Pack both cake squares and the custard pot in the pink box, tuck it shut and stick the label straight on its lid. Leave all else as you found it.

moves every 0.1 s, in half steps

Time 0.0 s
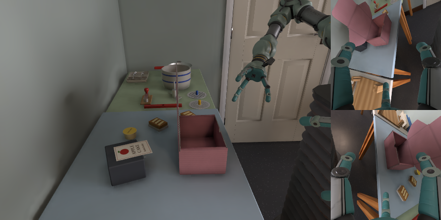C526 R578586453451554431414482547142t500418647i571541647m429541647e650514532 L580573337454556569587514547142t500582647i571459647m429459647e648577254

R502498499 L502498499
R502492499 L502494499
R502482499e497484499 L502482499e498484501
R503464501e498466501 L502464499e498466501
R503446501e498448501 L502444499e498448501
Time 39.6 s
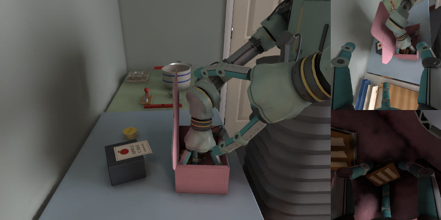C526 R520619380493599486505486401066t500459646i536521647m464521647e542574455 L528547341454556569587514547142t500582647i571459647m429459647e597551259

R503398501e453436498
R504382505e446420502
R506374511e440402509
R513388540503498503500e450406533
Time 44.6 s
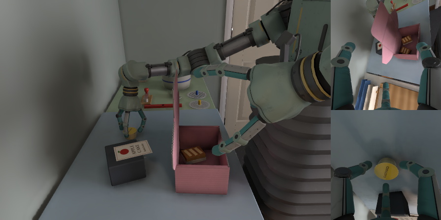C526 R459619445488598483581500441071t500456646i537522647m463522647e535559474 L528547341454556569587514547142t500582647i571459647m429459647e597551259

hold
hold
hold
Ri502501501
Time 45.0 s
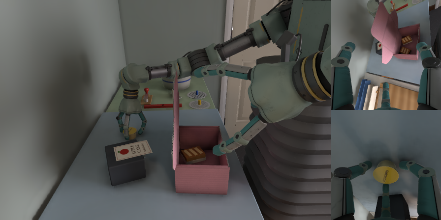C526 R459622446488598483581500441070t500456646i537521646m463522647e535559473 L528547341454556569587514547142t500582647i571459647m429459647e597551259

hold
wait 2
Rt500508500i494496501m507496500
Rt500512500i490494501m510494500
Rt500512500m510494500
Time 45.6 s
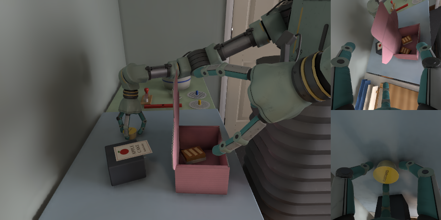C526 R459622446488598483581500441061t500462647i534520646m467519647e535559473 L528547341454556569587514547142t500582647i571459647m429459647e597551259

Rt500511500i490494500m510494500
Rt500502499i498498499m503498499
Rt500503499i496497499m505497498
R505488503i496497498
R508462504t500503499
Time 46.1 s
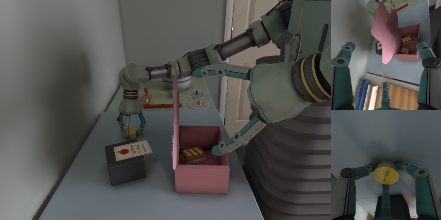C526 R459622445488598483581500441050t500467647i529517646m472516646e535560473 L528547341454556569587514547142t500582647i571459647m429459647e597551259

R521436514499498503500m504498499
R548412531499492504500
R579408551501488508500
R608416562499484511500
